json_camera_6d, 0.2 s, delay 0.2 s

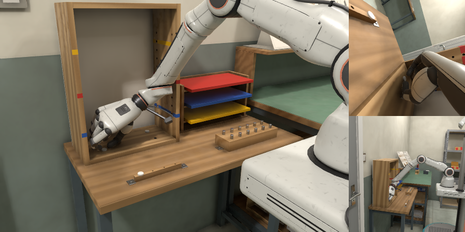R -249 112 1013, -51 73 47, -59 10 -80, 11, tips 24 43 154, 25 89 157, 9 62 105, -14 57 94, -30 56 84. Base. Camera 480, 0 -94 -35
{"arm": {"position": [-0.249, 0.112, 1.013], "rotation": [0.624, 0.681, -0.382, -0.594, 0.096, -0.799], "gripper": 0.011, "thumb": [0.024, 0.043, 0.154], "index": [0.025, 0.089, 0.157], "middle": [0.009, 0.062, 0.105], "ring": [-0.014, 0.057, 0.094], "little": [-0.030, 0.056, 0.084]}, "base": [0.000, 0.000, 0.000]}

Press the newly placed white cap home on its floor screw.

{"arm": {"position": [-0.245, 0.102, 1.016], "rotation": [0.654, 0.669, -0.354, -0.581, 0.145, -0.801], "gripper": 0.009, "thumb": [0.025, 0.045, 0.155], "index": [0.025, 0.088, 0.157], "middle": [0.009, 0.062, 0.105], "ring": [-0.014, 0.057, 0.094], "little": [-0.030, 0.055, 0.084]}, "base": [0.000, 0.000, 0.000]}
